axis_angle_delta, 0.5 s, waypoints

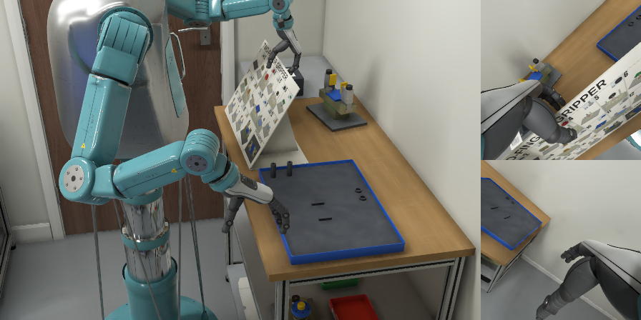R 287 -482 1093, 0 0 -100, 100 0 0, 96, tips 15 -12 123, 21 106 124, 4 106 125. L 437 346 1092, -50 -8 -86, -85 -15 51, 51, tips 15 -14 125, 24 -79 126, 6 -79 125. Base. Camera 196 -1518 1888, 5 85 -52, 100 -7 -1

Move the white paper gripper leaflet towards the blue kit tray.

left position: 1.3 0.2 2.3; gripper: 5.1; thumb: 0.0 0.0 0.0; index: 0.0 0.0 0.0; middle: 0.0 0.0 0.0
base: 0.0 0.0 0.0
